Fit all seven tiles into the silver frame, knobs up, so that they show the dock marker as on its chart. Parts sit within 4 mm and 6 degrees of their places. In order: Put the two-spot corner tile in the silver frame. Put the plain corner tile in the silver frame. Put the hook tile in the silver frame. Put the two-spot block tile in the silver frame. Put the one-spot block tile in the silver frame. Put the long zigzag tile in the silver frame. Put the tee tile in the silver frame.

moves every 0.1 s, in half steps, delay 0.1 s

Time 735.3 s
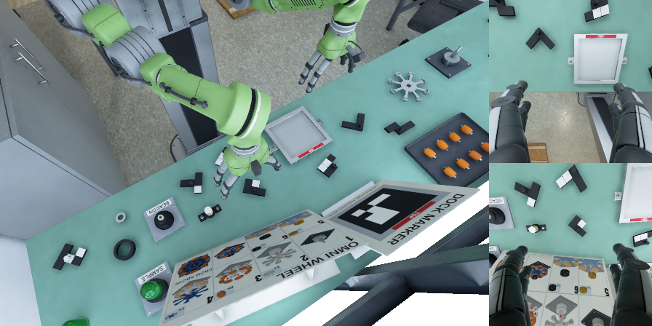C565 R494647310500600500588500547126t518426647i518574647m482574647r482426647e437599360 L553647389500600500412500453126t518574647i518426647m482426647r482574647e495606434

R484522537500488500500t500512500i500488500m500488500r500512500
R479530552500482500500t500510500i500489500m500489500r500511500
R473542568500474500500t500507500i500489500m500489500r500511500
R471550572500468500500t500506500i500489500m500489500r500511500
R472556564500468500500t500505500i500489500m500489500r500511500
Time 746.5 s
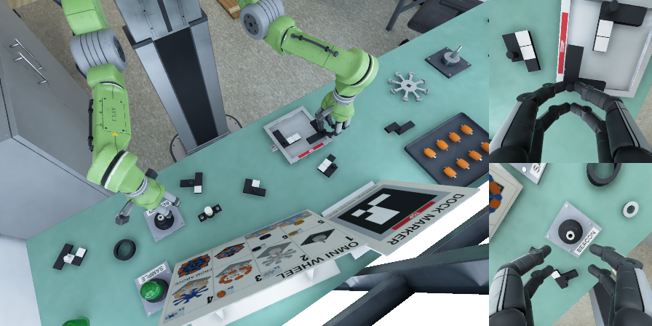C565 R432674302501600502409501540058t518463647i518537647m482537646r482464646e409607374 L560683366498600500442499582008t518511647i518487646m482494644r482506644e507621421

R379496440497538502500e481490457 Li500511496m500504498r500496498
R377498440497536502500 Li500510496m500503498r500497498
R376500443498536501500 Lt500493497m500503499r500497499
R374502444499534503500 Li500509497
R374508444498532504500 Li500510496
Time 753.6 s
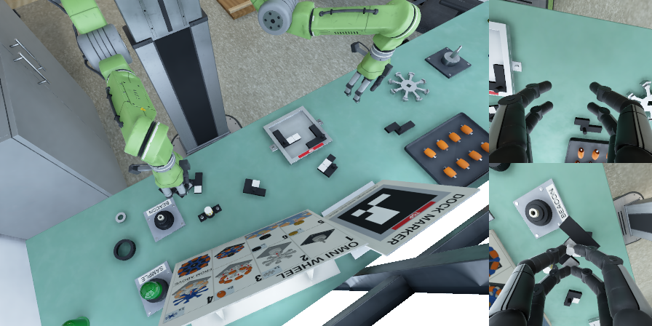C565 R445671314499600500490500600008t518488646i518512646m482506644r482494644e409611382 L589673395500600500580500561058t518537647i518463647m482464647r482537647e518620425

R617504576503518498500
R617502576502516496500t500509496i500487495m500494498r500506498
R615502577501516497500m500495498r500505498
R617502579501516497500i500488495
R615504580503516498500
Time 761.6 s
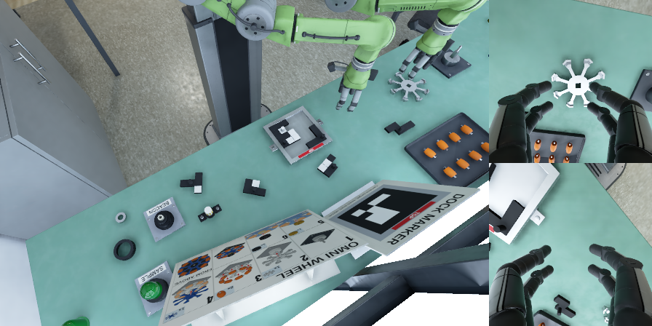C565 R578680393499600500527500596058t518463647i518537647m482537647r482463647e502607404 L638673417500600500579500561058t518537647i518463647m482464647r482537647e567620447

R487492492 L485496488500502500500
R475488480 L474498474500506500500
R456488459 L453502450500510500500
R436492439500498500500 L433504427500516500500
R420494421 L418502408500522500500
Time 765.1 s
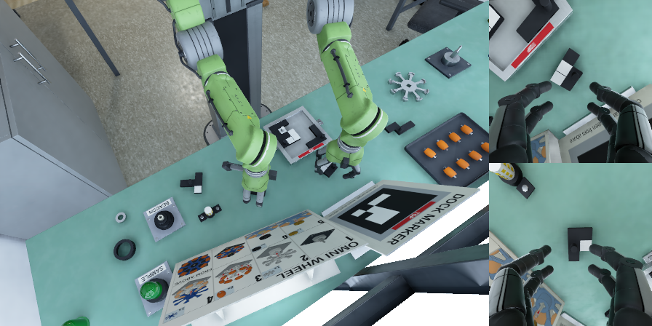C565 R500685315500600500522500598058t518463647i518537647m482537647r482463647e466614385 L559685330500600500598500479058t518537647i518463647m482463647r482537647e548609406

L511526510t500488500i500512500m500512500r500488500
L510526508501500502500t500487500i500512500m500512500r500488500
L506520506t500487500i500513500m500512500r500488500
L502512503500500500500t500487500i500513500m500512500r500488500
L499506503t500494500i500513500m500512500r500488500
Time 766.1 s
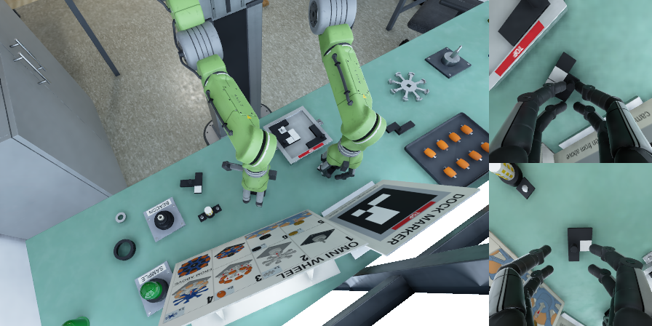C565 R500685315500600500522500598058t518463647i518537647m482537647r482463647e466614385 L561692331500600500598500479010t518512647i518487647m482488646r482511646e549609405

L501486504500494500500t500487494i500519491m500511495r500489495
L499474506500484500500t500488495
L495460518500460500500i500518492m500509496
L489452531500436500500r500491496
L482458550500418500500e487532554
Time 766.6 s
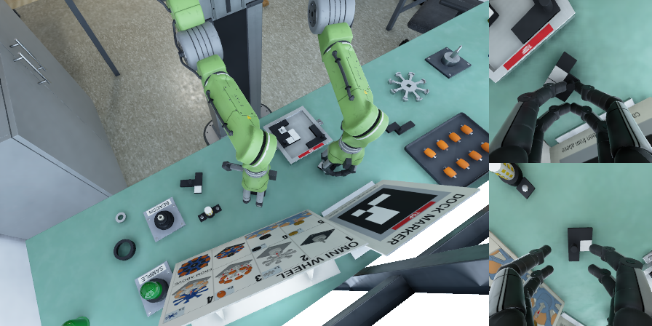C565 R500685315500600500522500598058t518463647i518537647m482537647r482463647e466614385 L561687332500600500600500492007t518511646i518488646m482495643r482506643e549610408

Re502492496 L476468561500408500500t500489495i500516492m500508496r500492496e485536560
L472480566500402500500i500516493m500507497
L474484565500402500500t500490495i500515493r500493497
L472490566501402502500
L472492566501400502500
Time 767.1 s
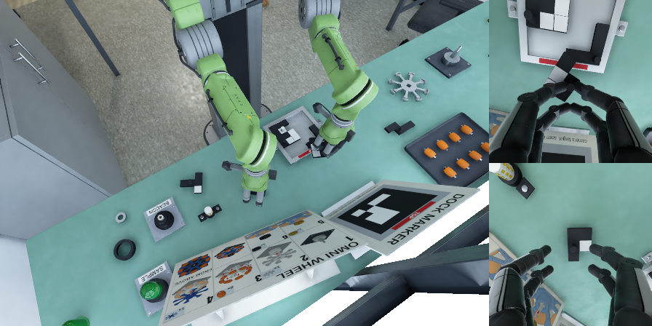C565 R500685315500600500521500598058t518463647i518537647m482537647r482463647e466613385 L555679347501600499575500567007t518511646i518488646m482494643r482506643e545618424

L468496569501400502500t500489495i500517492m500508496r500491496
L467500570500402500500t500487494i500519491m500510495r500489495
L463502572498402501500m500511494r500489494
L462504573498402501500
L457506573499402503500
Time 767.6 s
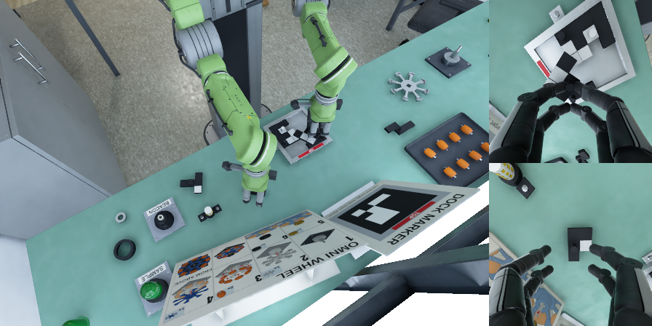C565 R500685315500600500521500598058t518463647i518537647m482537647r482463647e466613385 L547678364501600498496502600007t518511646i518488646m482494643r482506643e542621442

L453508574499404503500
L451510571499410503500t500486494i500520490r500488494e498500566
L453512567499418503500e502500558
L464514550501438502500m500512494e504500543
L476514533500460500500m500511494e505500526
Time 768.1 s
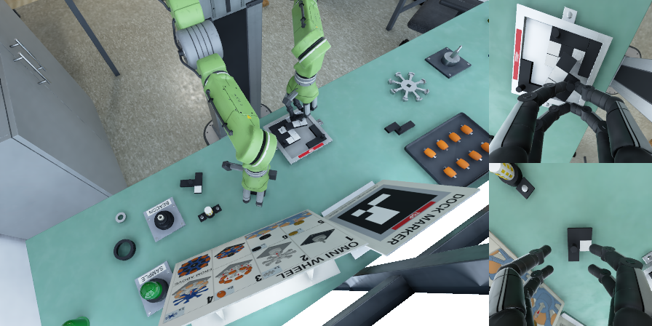C565 R500685315500600500522500598058t518463647i518537647m482537647r482463647e467613385 L537680381501600498429502570007t518511646i518488646m482495643r482506643e541621460

L488512515500480500500t500487494m500511495
L494508506i500519491r500489495
hold
L499500503
hold
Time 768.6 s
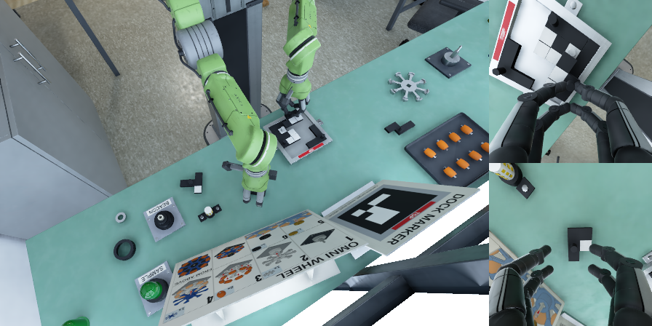C565 R500685315500600500522500598058t518463647i518537647m482537647r482463647e467613385 L532683386502600499413502549007t518511646i518488646m482495643r482506643e542622464

Lm500510495r500490495
L501500502t500488494i500518491
L506502506498496501500t500488495i500518492
L513504508499492503500
L510510508i500519491
L502514503500496500500
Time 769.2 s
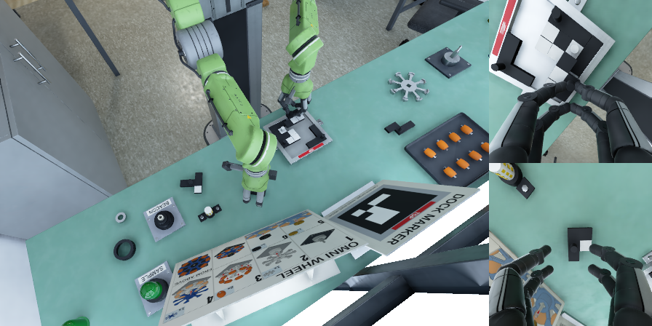C565 R500685315500600500521500598058t518463647i518537647m482537647r482463647e467613385 L533684387501600498412501547007t518511646i518488646m482495643r482506643e542622465

L498516501
L500512500i500517492m500509496
L501510502
L499506503
L499506503r500491496
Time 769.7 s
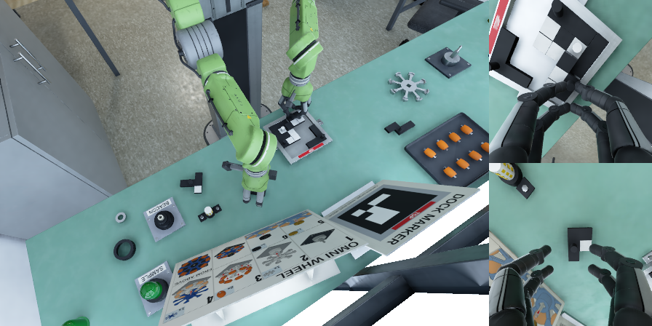C565 R500685315500600500522500598058t518463647i518537647m482537647r482463647e467613385 L534688387501600499411501545007t518511646i518488646m482494643r482506643e542622465

L499506503
L498508501
L496508501
L497506502
L498504501t500489495i500516493m500508496
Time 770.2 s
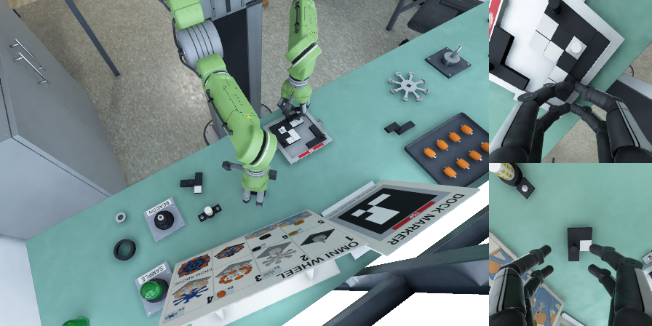C565 R500685315500600500522500598058t518463647i518537647m482537647r482463647e467613385 L534689387501600499411501545007t518511646i518488646m482494643r482506643e542622465

Lr500492496
hold
Lr500491496
hold
R501500502t500503500i500497500m500497500r500503500 Lt500491496i500513494m500506497r500493497
R505508504t500509500i500491500m500492500r500508500 L499500503t500497499i500504498m500502499r500498499
R509518506500498500500t500512500i500488500m500488500r500512500 Lt500501500i500499500m500499500r500501500
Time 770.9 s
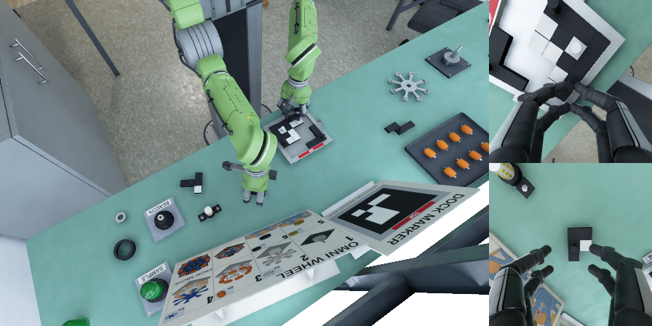C565 R500685315500600500521500598056t518464647i518536647m482536647r482464647e467613385 L533690387501600498411501545008t518512646i518488646m482494643r482506643e542622465

R510526508t500512500i500488500m500488500r500512500 Lt500502500i500499500m500499500
R510526508t500513500i500487500m500488500r500512500 L500496500t500502500i500499500m500498500r500502500
R506520506t500513500i500487500m500488500r500512500 L500494500t500502500i500498500m500498500r500502500
R502512503t500511500i500487500m500488500r500512500 L499490503t500505500i500495500m500493501r500507501
R501506502t500506500i500494500m500495500r500506500 L499480503500502500500t500511500i500489500m500486502r500514502
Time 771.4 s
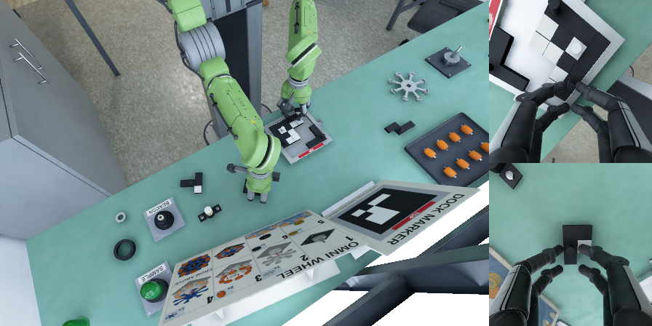C565 R502691316500600500521500598017t518484647i518518647m482518647r482481647e468614384 L533690387501600499411501545014t518515647i518485647m482491644r482509644e542622465

Rt500503500i500495500m500495500r500506500 L507468500500508500500t500515500i500485500m500480502r500520502
Rt500504498i500494497m500495498r500505498 L533462495500530500500t500518500i500482500m500478502r500522502
Rt500510495i500485493m500487494r500513494 L560460489500554500500i500486500m500483501r500517501
Rt500514493i500480490m500483491r500517491 L587466479499578498500
R500496500t500512494i500483492m500488494r500512494 L602478476501592497500m500495500r500505500
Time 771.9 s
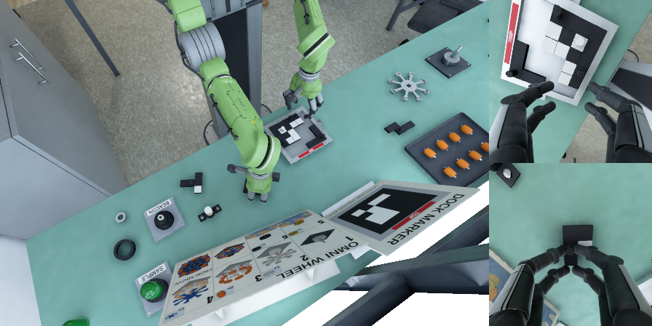C565 R502692317500600500521500598008t518488646i518512646m482507644r482493644e468615384 L542681386500600498427501568054t518536647i518466647m482466647r482534647e541622464

R501482502500498500500t500513494i500480491m500489495r500511495 L603488475502600496500
R505466508500492500500t500515493i500478489m500487494r500513494 L598490474501602497500
R527452530500480500500i500477488m500486493r500514493 L591492474501602497500
R551446552501468502500 L585494473501600497500
R574452573501456502500i500478489r500513493 L579496474501602497500
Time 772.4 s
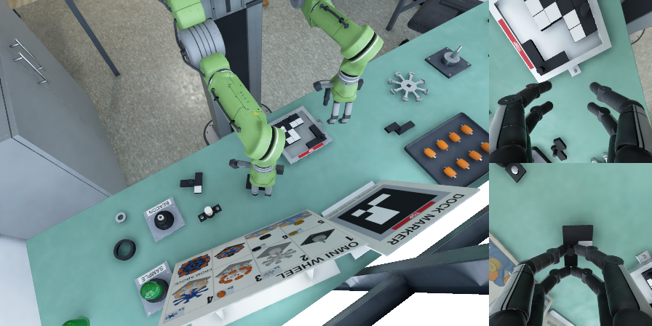C565 R506684320500600500511500599007t518489646i518512646m482506643r482495643e467614386 L567678378499600499507501600057t518537647i518463647m482464646r482537646e542623453

R586466587501450502500m500487493 L576498474501602497500
R589486592501448502500 L573500476501602497500
R590498589503448501500 L569500478501600497500
R587508589503450501500 L566498480499600498500
R582510585502456499500 L566498480499600498500
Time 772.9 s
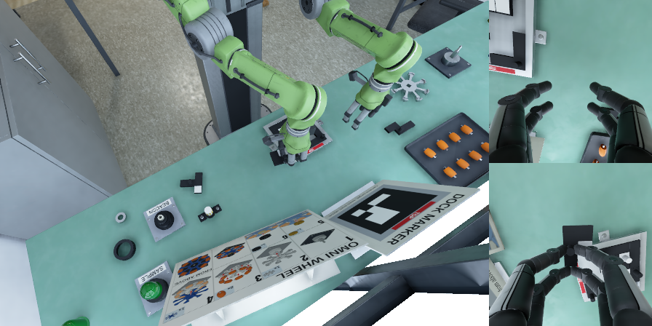C565 R528679342498600500468499595007t518489646i518512646m482506643r482495643e472613393 L586678372499600500583501556057t518537647i518463647m482464646r482537646e550622440

R562516565502468499500 L568500484499602498500
R539516541502482499500 L569504488501602497500
R518514520502492499500 L572506489499602498500
R504508507 L575508491499600498500
L578510492499594498500
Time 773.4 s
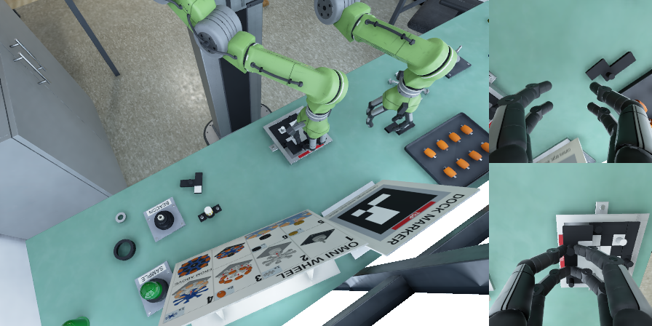C565 R540683353498600500449499586007t518489646i518512646m482506643r482495643e477613396 L605680367499600501595501469057t518537647i518463647m482464646r482537646e560620431

L576514496499584498500
L558518498498564497500
L536518500498540497500
L513512501499520498500
L501504502
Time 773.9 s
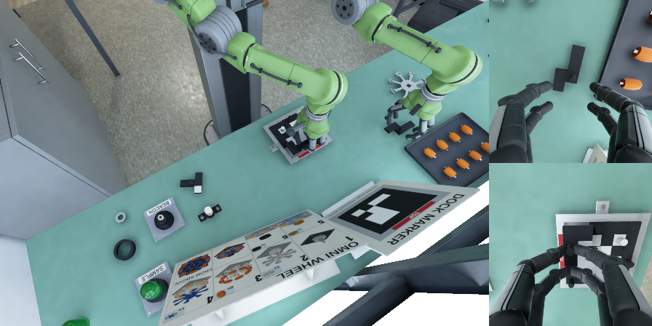C565 R540683353498600501449499586007t518489646i518512646m482506643r482495643e477613396 L621684366499600501562501422058t518537647i518463647m482464646r482537646e570615424

L496502501
hold
hold
L498498501
hold
hold
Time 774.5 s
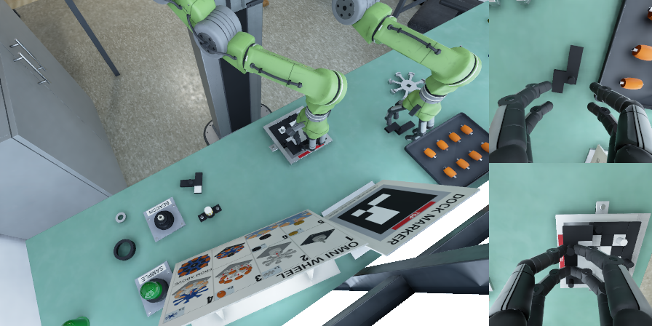C565 R540683353498600501449499586007t518489646i518512646m482506643r482495643e477613396 L621685366500600500562500421058t518537647i518463647m482464646r482537646e570615424

hold
L496498501
R496500501
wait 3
R496506501
R496516501499502498500
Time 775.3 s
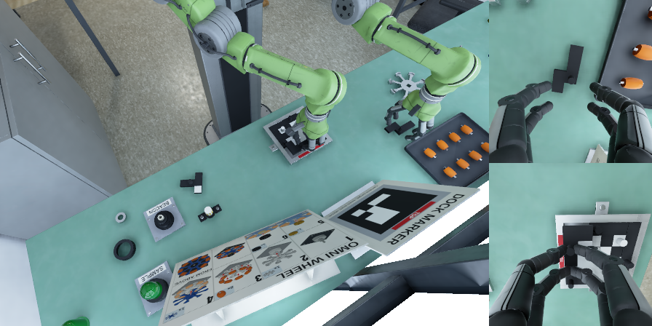C565 R540683353498600501449499586007t518489646i518512646m482506643r482495643e477613396 L620685366500600500562500421058t518537647i518463647m482464646r482537646e570615424

R496520501
R496516501
R498510501
R498506501
R498504501i500479490m500488494r500512494
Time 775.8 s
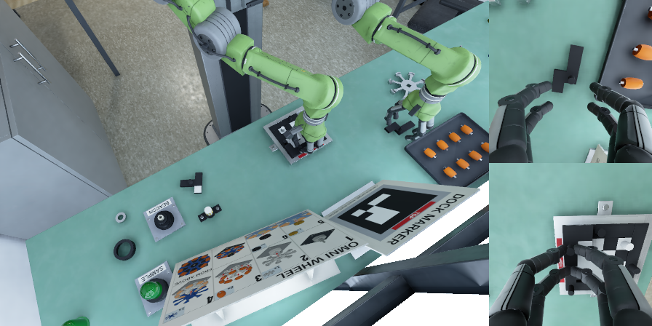C565 R540687353499600500450499586007t518489646i518512646m482506643r482495643e476614396 L620685366500600500562500421058t518537647i518463647m482464646r482537646e570615424

R498504501
R497506499
R497508499
R497508499
hold
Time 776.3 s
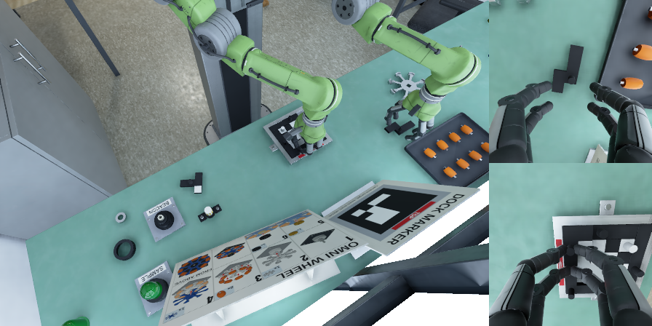C565 R540689353499600500450499586007t518489646i518512646m482506643r482495643e477615396 L620685366500600500562500421058t518537647i518463647m482464646r482537646e570615424

hold
hold
R498502501t500507497i500489496m500494497r500506497 L498506501t500494500i500506500m500506500r500494500
Rt500501500i500499500m500499500r500501500 L500518500499500498500t500489500i500511500m500511500r500489500
Rt500499500i500501500m500501500r500499500 L500524500t500488500i500512500m500512500r500488500
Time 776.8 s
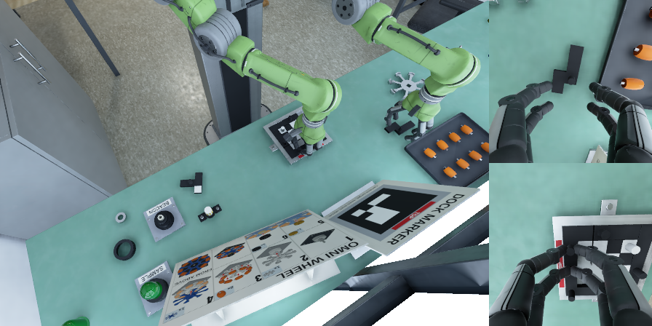C565 R540690353499600500450499586007t518489646i518512646m482506643r482495643e477615396 L621685366500600500562500421056t518536647i518464647m482464647r482536647e570615424

R496496501t500498500i500501500m500501500r500499500 L500524500t500488500i500512500m500512500r500488500
R496494501t500498500i500502500m500502500r500498500 L498520501t500488500i500512500m500512500r500488500
R498490501t500498500i500502500m500503500r500497500 L498512501t500488500i500512500m500512500r500488500
R498478501500502500500t500492500i500508500m500511502r500489502 L498504501t500497500i500506500m500506500r500494500
R493466500500504500500t500486500i500513500m500518502r500482502 Lt500492497i500512496m500512496r500488496
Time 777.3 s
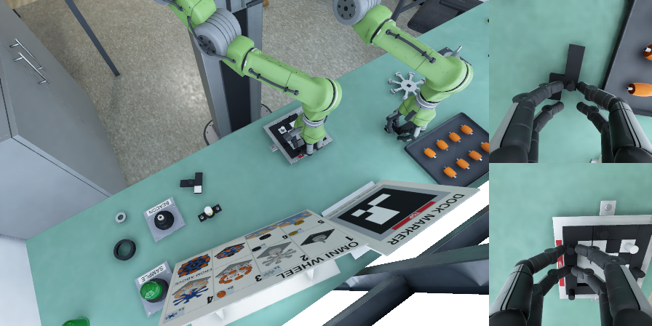C565 R540689353499600500450499587014t518485646i518515647m482509644r482491644e476615396 L621691366500600500562500421016t518515647i518483647m482483647r482517647e571615424

R469460489500514500500t500482500i500518500m500522502r500478502 Lt500497500i500502500m500502500r500498500
R439462480500526500500t500484500i500516500m500520502r500480502 Lt500496499i500506498m500505498r500495498
R405468469500538500500i500511500r500486501 Lt500487494i500520491m500517492r500483492
R383478460500548500500 L496494501t500477487i500534479m500531481r500469481
R369486454501558502500m500503500 L496482501500496500500t500476486i500535478m500529481r500471481
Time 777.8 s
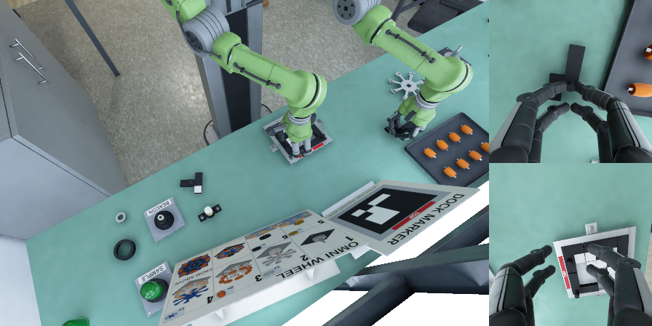C565 R525680348500600500469500595055t518464647i518535647m482535647r482465647e469614398 L621692366500600500562500421008t518512646i518488646m482494643r482506643e571615424

R368492453501564502500m500502500 L491468501500490500500i500534479m500526484r500474484
R368496453499566503500 L468452502502476499500t500477488i500533481
R367500454499566503500e472496516 L438444505500462500500i500533480r500475485e481510508
R364500453498566501500 L409450507501444502500e448526530
R364502453498566501500 L390464510501432502500
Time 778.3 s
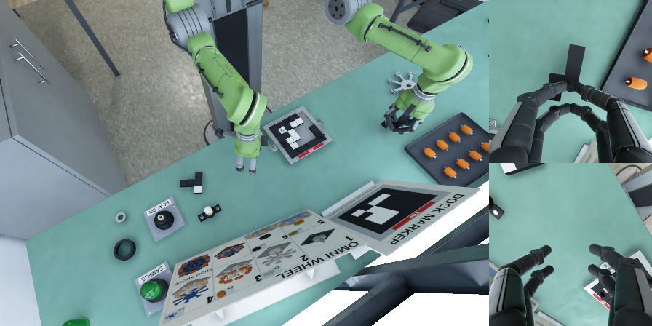C565 R495678337500600501520499598057t518463647i518536647m482537647r482464647e457615404 L615683366500600500573500432006t518511645i518488645m482495642r482505642e566617427

R363508456499564503500 L380480514503424501500t500479489i500532482m500524486r500476486
R365510455499562503500 L383484512501420502500i500531482m500523486
R370516459499554503500e491498475 L382496513502418503500i500531483m500523487r500477487e471508521
R383520464499544503500e490496471 L381500516502418503500t500480490i500530484m500522487r500478487e456512539
R416522474499532503500 L381506519502420503500
